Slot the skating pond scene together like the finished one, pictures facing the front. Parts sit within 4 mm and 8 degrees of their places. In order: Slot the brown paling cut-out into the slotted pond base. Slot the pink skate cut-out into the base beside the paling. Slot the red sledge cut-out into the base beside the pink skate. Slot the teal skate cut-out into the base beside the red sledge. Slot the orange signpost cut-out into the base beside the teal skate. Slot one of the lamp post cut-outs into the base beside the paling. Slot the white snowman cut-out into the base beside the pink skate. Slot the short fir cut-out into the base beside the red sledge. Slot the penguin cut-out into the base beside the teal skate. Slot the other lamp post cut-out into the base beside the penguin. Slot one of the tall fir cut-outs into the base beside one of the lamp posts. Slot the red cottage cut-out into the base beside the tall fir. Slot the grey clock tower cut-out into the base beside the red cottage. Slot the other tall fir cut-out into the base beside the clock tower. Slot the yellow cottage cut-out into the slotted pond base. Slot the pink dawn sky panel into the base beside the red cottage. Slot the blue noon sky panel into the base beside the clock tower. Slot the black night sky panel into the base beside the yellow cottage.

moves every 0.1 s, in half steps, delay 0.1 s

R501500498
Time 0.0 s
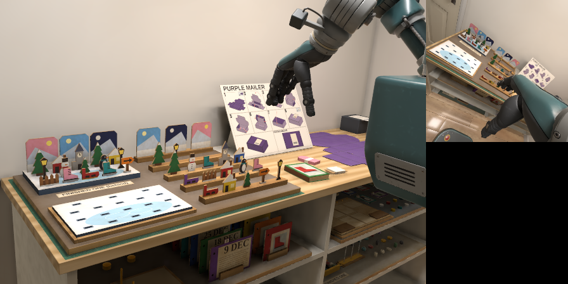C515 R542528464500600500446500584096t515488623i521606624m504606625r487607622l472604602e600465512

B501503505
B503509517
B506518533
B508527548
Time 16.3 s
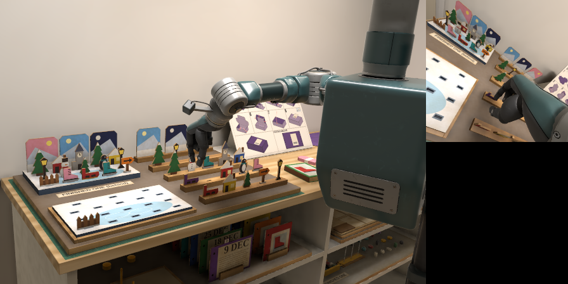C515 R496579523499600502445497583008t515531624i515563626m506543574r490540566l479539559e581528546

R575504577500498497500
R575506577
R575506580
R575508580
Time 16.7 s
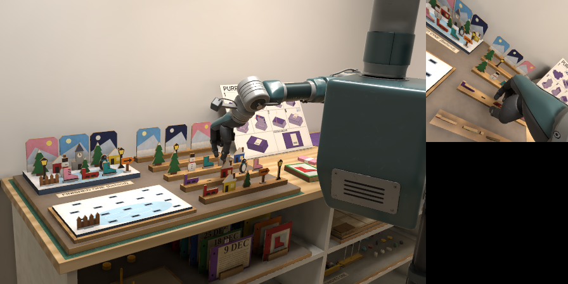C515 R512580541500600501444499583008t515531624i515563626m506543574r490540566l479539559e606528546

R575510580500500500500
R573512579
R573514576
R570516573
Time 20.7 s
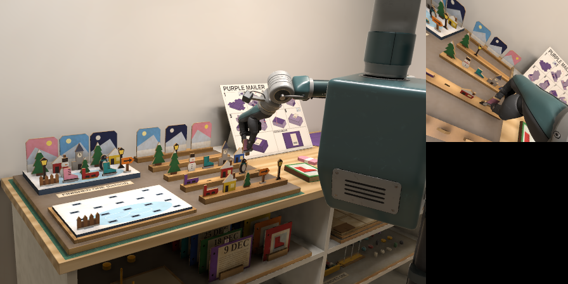C515 R530577559501600500444500583000t515538624i516552626m506543565r490540558l479540552e629526539

R432484421500502500500i502488496m500501498r500501499l500501499
R431490419
R429496418
R429502418499502502500m500501500r500502499l500501499e401478515
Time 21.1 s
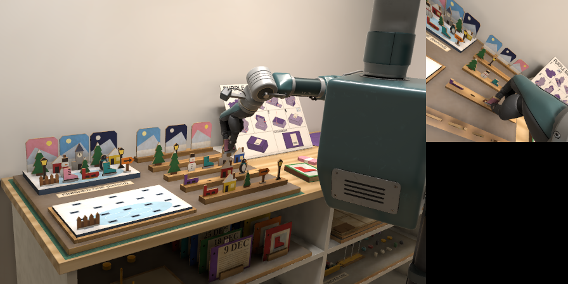C515 R514574542501600501445500583000t515539624i516552626m506544563r490541557l478541551e611529545

R431506419e395474506
R432508421500502500500e391492498
R432514418500502500500
R431516419500502500500
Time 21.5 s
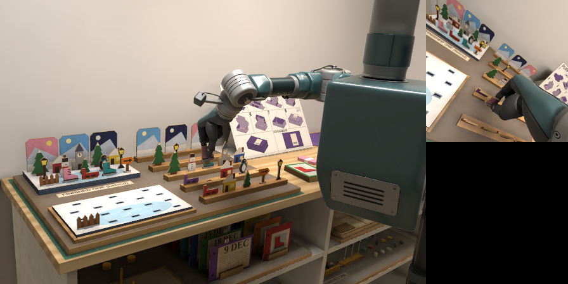C515 R499576525501600501446500584000t515538624i516552626m506545563r490542556l478542551e587526547

R432520421500502500500
R432520421
R432522421
R432522421500502500500
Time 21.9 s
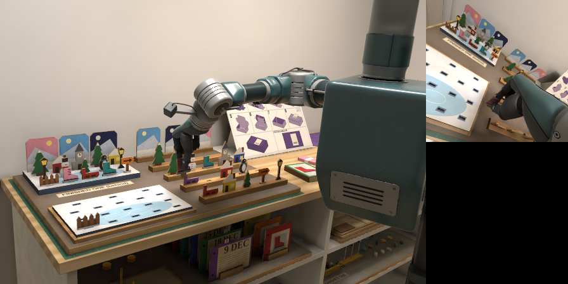C515 R484580508501600501447500585000t515538624i516552626m506545563r490542556l478542551e563529541

R431522422
R432524421
R432524421
R432524421
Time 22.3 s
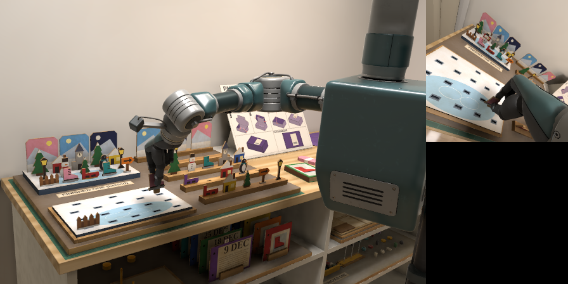C515 R468586491501600501448500585000t515538624i516552626m506545563r490542556l478542551e542532529

R433522423500502503500
R437522427
R444520435
R461514452
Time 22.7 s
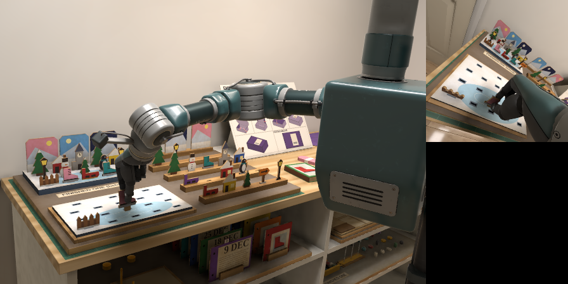C515 R454591474500600501449499586000t515538624i516552626m506545563r490542556l478542551e527535513

R476508469
R491504486
hold
hold
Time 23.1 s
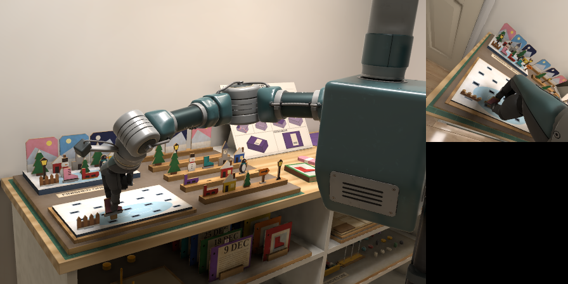C515 R449593469500600501449499586000t515538624i516552626m506545563r490542556l478542551e522536505

hold
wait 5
R501500498
Rt503511497
hold
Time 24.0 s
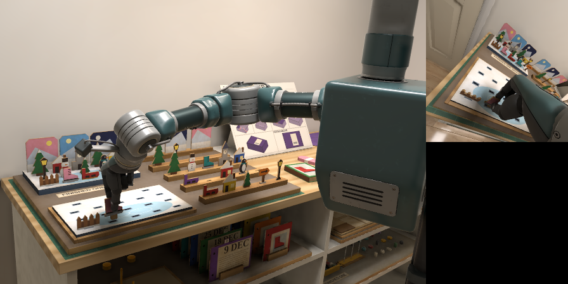C515 R449593469500600501449499586000t515538624i516552626m506545563r490542556l478542551e522536506

hold
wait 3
R500500500
R498504499499498502500
R498506499
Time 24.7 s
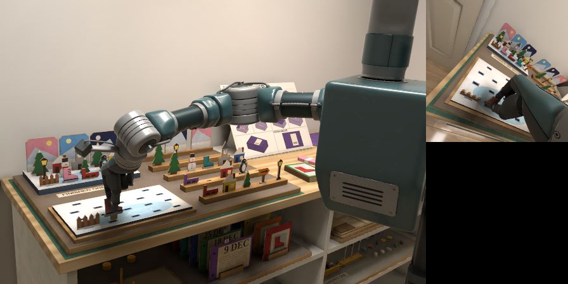C515 R449593469500600501449499586000t515538624i516552626m506545563r490542556l478542551e522536506

R501508498
R501510498502500501500
R501510496505500504500
R502508494508500506500
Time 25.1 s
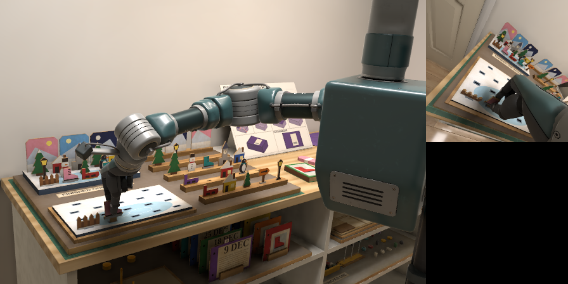C515 R449595469499600501448499585000t515538624i516552626m506545563r490542556l478542551e522537506

R505510494508500506500
R504510495506500505500e501514496
R502510497
R501508498
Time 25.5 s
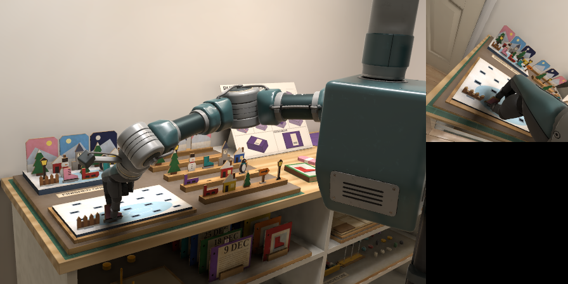C515 R449597469495600506448492585000t515538624i516552626m506545563r490542556l478542551e522539505

R501506498
hold
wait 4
R501504498t501506498i501495498
R501502498t501500500i500501500
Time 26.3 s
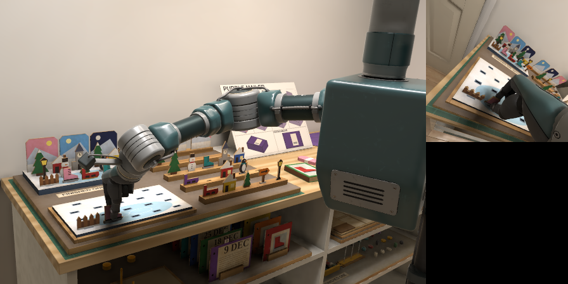C515 R449597469495600507448492585000t515538624i516552626m506545563r490542556l478542551e522540504

Rt500499500
R501500498t500498500i500501500
R501496498t500498500i500502500
R502492497t500497500
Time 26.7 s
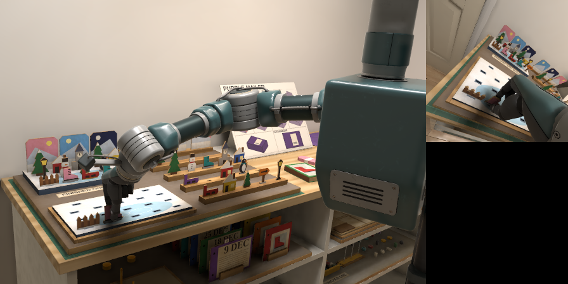C515 R449597469495600506448492585000t515536625i516554626m506545563r490542556l478542551e522540504

R503484500t500492500i499510500m500498503r500500503l500499503
R508476503t500494500i499508500m500499503r500499504
R524472518t500498500m500499507r500497504l501498506
R545474534r500498505l500499503
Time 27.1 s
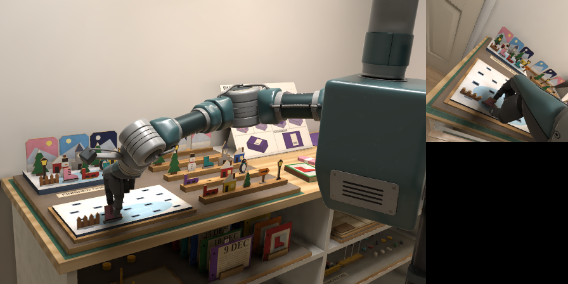C515 R450594469495600506448492585009t515530625i516562626m507544566r490542559l478541553e522538505

R564478551498498499500r500499505l500500503
R577482561m500500502l500500502
R580484566498498496500m500500502
R580488563498496496500m500500502r500500502
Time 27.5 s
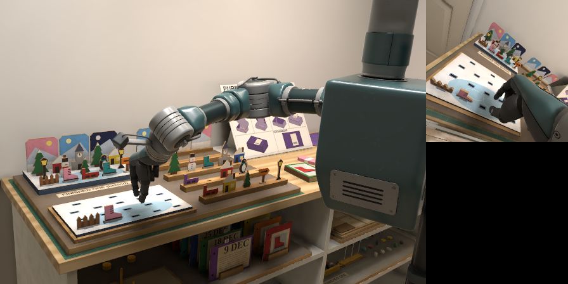C515 R465589482495600505447493585008t515531625i516563626m507543571r490540564l478540557e532534519

R580490563496496495500m500500502l500500501e585494570
R580492563496496495500m500500502e591496565
R580492563498498496500e595492557
R580494563498498496500l501499501e599494548
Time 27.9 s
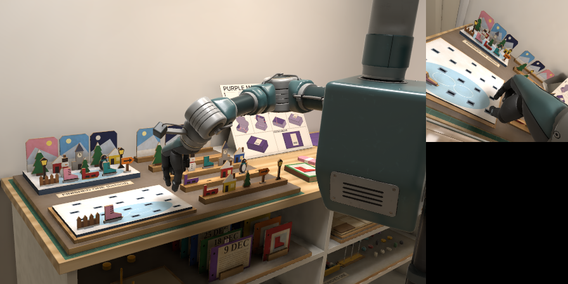C515 R482587496498600503444497583008t515531625i516563626m507543573r490540566l478540558e550533534

R578500562498498496500e604496542
R577506561e606494536
R569518555
R559526545
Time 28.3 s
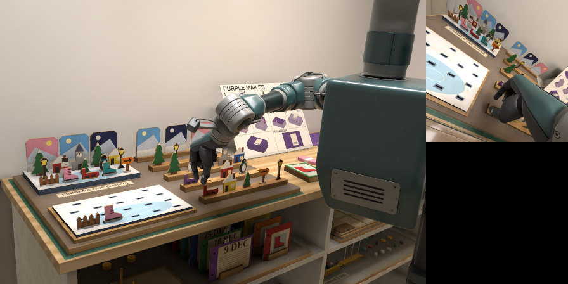C515 R499588510500600501444499583008t515531625i516563626m507543574r490540566l479539559e573531544

R535528527
R514526508
R501516498
hold
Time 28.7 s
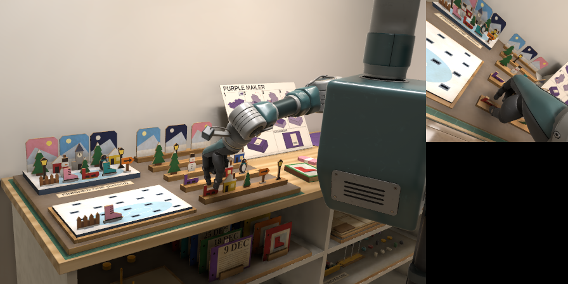C515 R506594516500600501444499583008t515531625i516563626m507543574r490540566l479539559e584533546

hold
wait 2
R498508499498498499500
R497516498t500503500i500495500
R497518498t500506500i501493500
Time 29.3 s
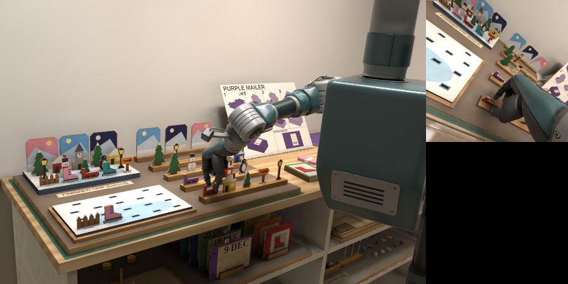C515 R506595516500600501443500582008t515531625i516563626m507543574r490540566l479539559e584533546

R500514497i501493500
R501510498t500505500i501493500
R502506497t500505500i501494499
Rt500505500
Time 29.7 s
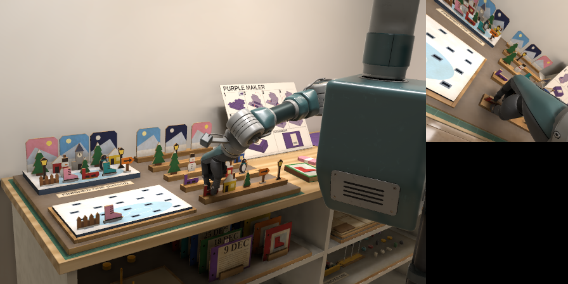C515 R505598516501600501443500582000t515537625i516556626m507543574r490540566l479539559e584535546

R500502497t500502499i500496499
R500504497t500506497i501491497m500500499r500501498l500500499
Rt501510496i502487495m500500497r500500497l500500497
Rt501512496i502487495l501500497
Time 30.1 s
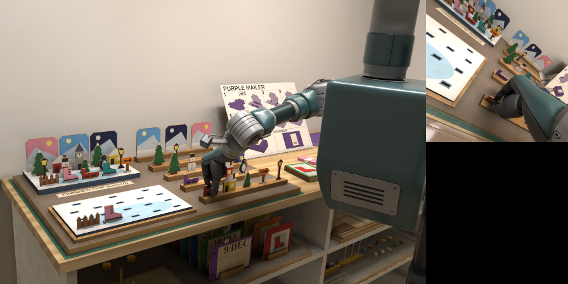C515 R505599516500600501443500582000t515538625i516554626m507543574r490540566l479539559e584535546

R501498496m500500497r500500497
R501484496m500500497r500500497l501501498
R501470496m500500497l500500498
R494462491m500500497r500500497l500500498
